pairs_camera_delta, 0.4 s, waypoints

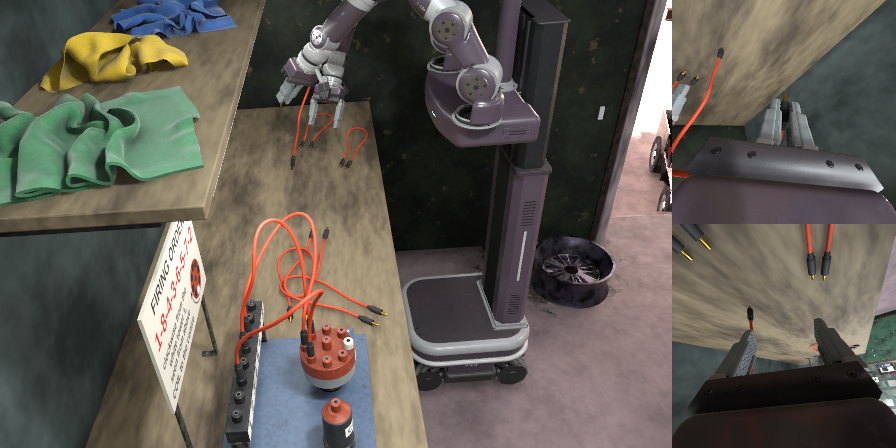R -40 -337 1958, -17 98 5, 92 18 -34, 80. L -152 -369 1707, -55 59 59, -72 2 -69, 14. Base. Camera 1831, -6 -81 -58

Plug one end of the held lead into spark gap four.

R: position x=+0 y=+1 z=-1 rotation rx=+0.1 ry=-0.1 rz=+0.1 | L: position x=+1 y=+1 z=+0 rotation rx=+0.1 ry=+0.0 rz=+0.0 grip=-14 | base forward=+0 left=+0 turn_left=+0.0
